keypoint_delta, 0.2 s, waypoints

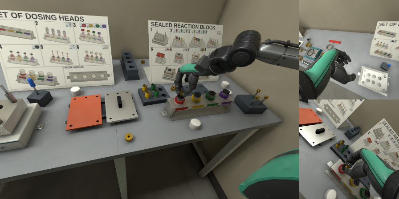R 148 277 363, 1 100 1, -54 -1 84, 6, tips 15 35 124, 24 57 125, 6 56 125, -10 43 56, -22 42 51. L -565 54 212, 35 93 11, 80 -23 -55, 44, tips 15 -17 124, 21 -76 125, 4 -76 125, -12 -76 122, -28 -78 110. Base. Head -26 30. Camera 390, 7 67 74, 99 -10 0

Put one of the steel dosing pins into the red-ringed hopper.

R500503500497500503502500495t500499500i500499500m500499500r500500500l500500500 L500500500496501502503499497t500501500m500500500r500500500l500500500 B500500500
